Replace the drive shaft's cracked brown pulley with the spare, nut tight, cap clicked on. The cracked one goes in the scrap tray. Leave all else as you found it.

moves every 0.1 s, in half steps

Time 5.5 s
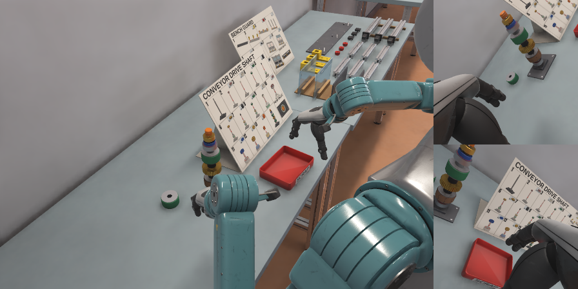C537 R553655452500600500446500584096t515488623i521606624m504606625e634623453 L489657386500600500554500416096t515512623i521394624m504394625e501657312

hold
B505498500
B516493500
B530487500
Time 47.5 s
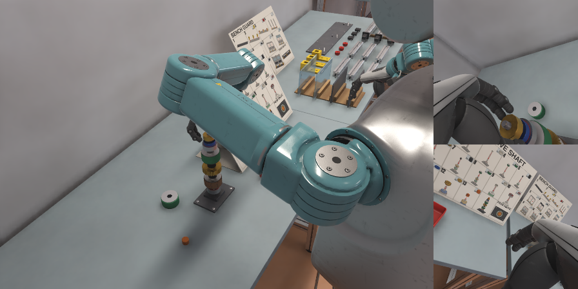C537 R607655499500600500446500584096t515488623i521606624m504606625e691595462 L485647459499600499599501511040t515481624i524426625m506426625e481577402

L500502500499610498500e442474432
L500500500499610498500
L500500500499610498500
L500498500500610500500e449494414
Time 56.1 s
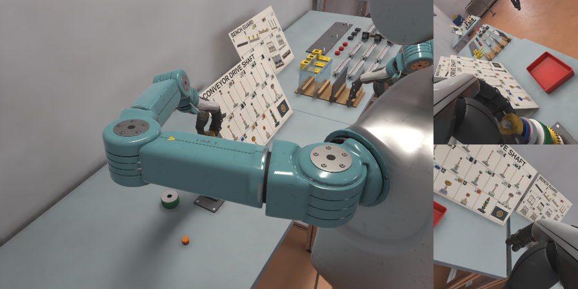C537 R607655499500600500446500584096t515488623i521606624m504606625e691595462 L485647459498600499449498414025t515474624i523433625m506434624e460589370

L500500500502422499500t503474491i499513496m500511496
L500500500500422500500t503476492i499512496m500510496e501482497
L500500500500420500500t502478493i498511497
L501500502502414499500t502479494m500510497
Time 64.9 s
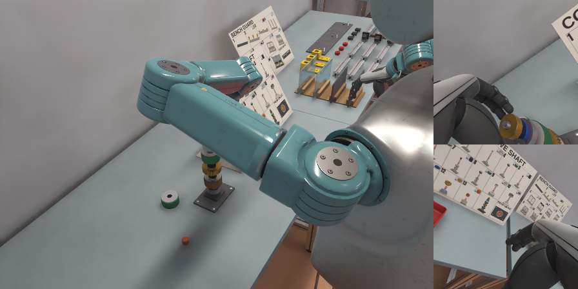C537 R607655499500600500446500584096t515488623i521606624m504606625e691595462 L485647459499600499592500462040t515481624i523425626m506426625e473574391

L500500500499608498500e452496417
L499500498499608498500
L499500498499606498500e467502426
L497500499501592497500e483492451
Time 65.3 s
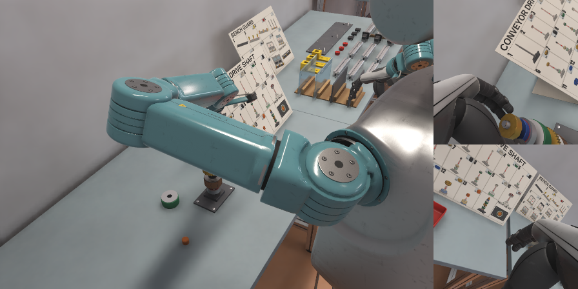C537 R607655499500600500446500584096t515488623i521606624m504606625e691595462 L486647458499600498546499411040t515481624i523425626m506426625e464574374

L498500501501578497500
L497498502501570497500
L497500502500566500500
L497500502500566500500e488552493
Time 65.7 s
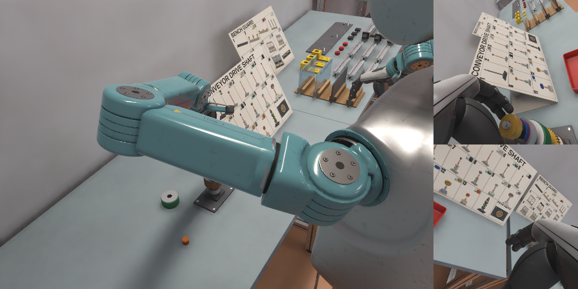C537 R607655499500600500446500584096t515488623i521606624m504606625e691595462 L486647458499600499485499401040t515481624i523425626m507426625e462574370

L499500503500566500500e487576499
L497502499500574500500e494584509
L500502500500586500500e506580532
L500502500499592498500t500496500i500505500m500504500
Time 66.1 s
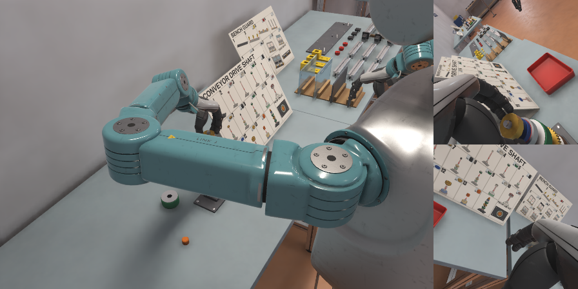C537 R607655499500600500446500584096t515488623i521606624m504606625e691596462 L485647459499600499436499423040t515481624i523425626m506426625e461591372

L500500500499594498500t500495500m500505500
L500498500500586500500i500505500m500505500
L503500501500566500500t500496500i500505500m500505500
L501500502499536503500t499500500i500501500m500501500
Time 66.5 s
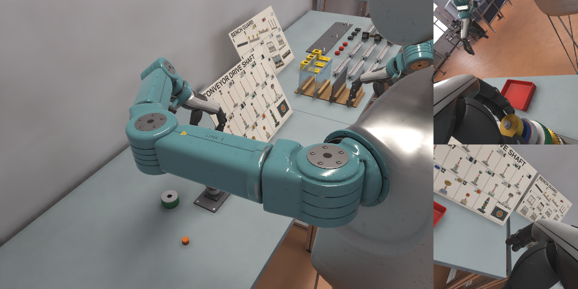C537 R607655499500600500446500584096t515488623i521606624m504606625e691596462 L486647458501600500404501472030t516477624i523432626m506431625e467596386

L501500502499500503500t500489497i500505498m500504498
L498500501499466503500t501477493i499510497m499509496
L498500501501434502500t502470490i499513496m499513495e467488438
L498498501501414502500
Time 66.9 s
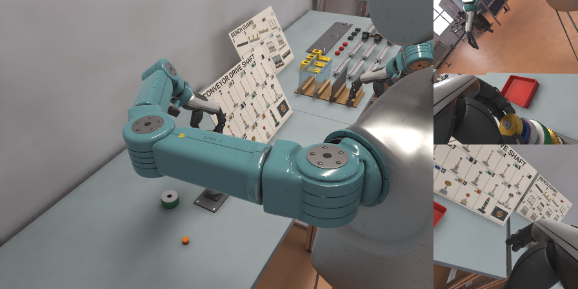C537 R607655499500600500446500584096t515488623i521606624m504606625e691596462 L485647458499600499411499454026t515474624i524434625m506433624e465595380

L500498500501408502500t503471490i498514496m500514495
L501498502501410502500
L501498502502414499500e488462463
L500498500503418498500
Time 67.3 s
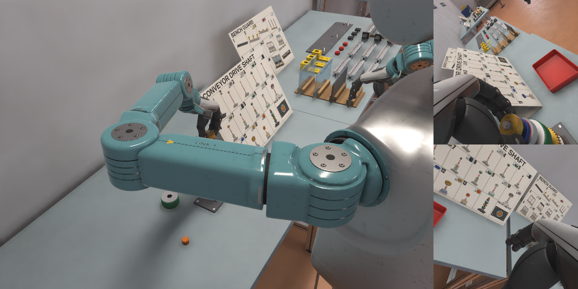C537 R607655499500600500446500584096t515488623i521606624m504606625e691595462 L485647459499600499457498410026t515474624i524435625m507433625e460589369

L500498500502420499500
L500500500500420500500t504472490i498513496m499513495e501490502
L500498500500418500500t504474491i498512496
L501498502500410500500t504475492i498512497m499512496
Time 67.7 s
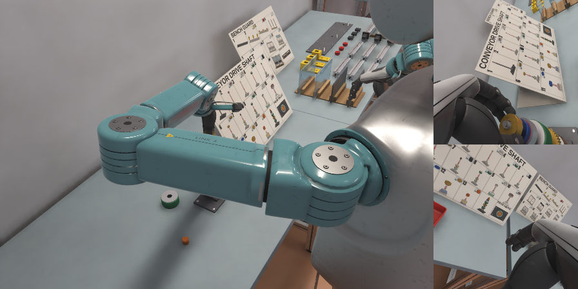C537 R607655499500600500446500584096t515488623i521606624m504606625e691595462 L485647458499600499514499401026t515474624i524434625m506433625e460586368

L501498502500398500500
L501498502501392502500t504476492
L501498502501390502500t504477493i498511497e538500585
L500498500501388502500t503479494i498510497m500511496
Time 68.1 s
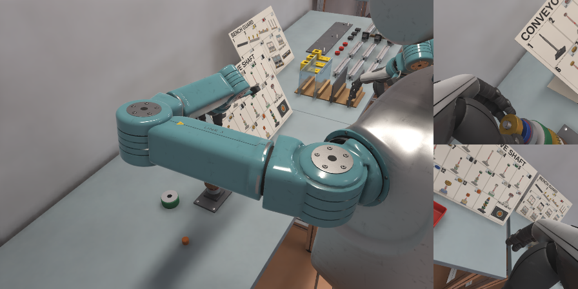C537 R607655499500600500446500584096t515488623i521606624m504606625e691596462 L485647459500600500578500437026t515474624i524434625m506433625e465587382

L500498500498388501500t503480494m500510496
L501498502498390501500t503481494i499509497m500509496e561496584
L502500499498390501500t503481495e570464579
L502498499498392501500t504477493i498511497m500511496e573452570
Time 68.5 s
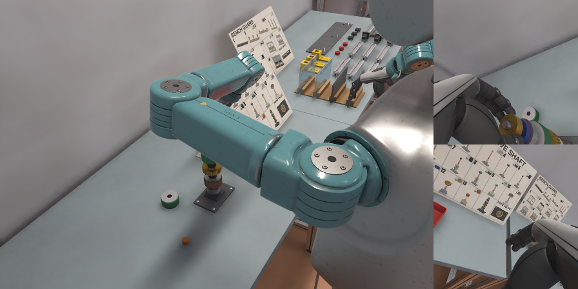C537 R607655499500600500446500584096t515488623i521606624m504606625e691595462 L485647459500600500599500512026t515474624i524434625m506433625e477585399

L502498499498398501500t504472491i498513496m499513495e568470558
L501498502500416500500t504471490i498514496m499514495
L500498500500440500500i498515495
L502496499500464500500t503472490m500514494e521502518
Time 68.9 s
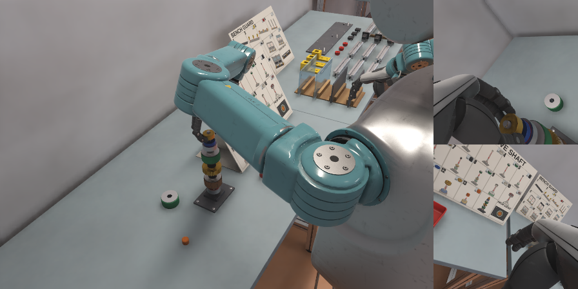C537 R607655499500600500446500584096t515488623i521606624m504606625e691595462 L485647459500600500574500567025t517474624i524433625m506433625e488583408

L502494499
L501492502t502473491i498514496m500513495e507486503
L500496500500500500500t502474491i498513496m500512495e504492502
Lt501475492e505492504
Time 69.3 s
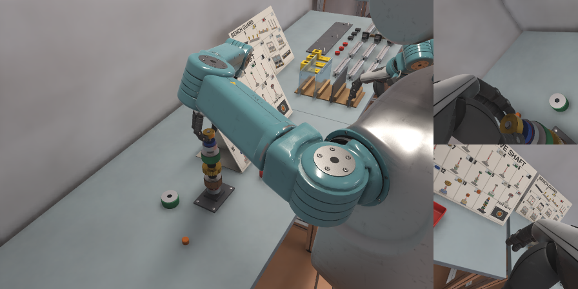C537 R607655499500600500446500584096t515488623i521606624m504606625e691595462 L485645459499600500569501572026t517474624i523434625m506433625e490581409

Lt501477493i499512497m500511496
Lt501478493m500510496
L500496500t501480494i499511497
L500482500t501481495i498510497m499509497
